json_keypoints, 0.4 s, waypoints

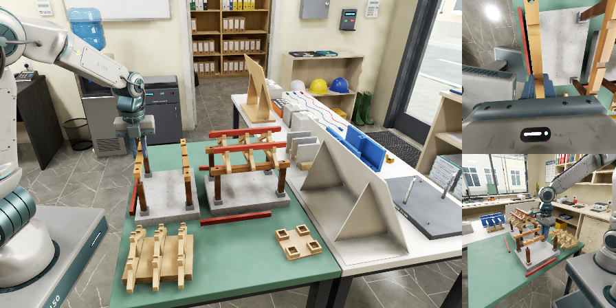R 264 322 191, 0 1 -100, 96 26 0, 17. Base. Camera 606 -452 637, -6 87 -49, 100 7 0
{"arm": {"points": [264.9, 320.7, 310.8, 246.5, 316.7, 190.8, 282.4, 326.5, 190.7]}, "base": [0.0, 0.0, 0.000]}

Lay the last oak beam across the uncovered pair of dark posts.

{"arm": {"points": [263.5, 321.5, 308.2, 253.8, 318.8, 188.2, 273.3, 324.1, 188.2]}}
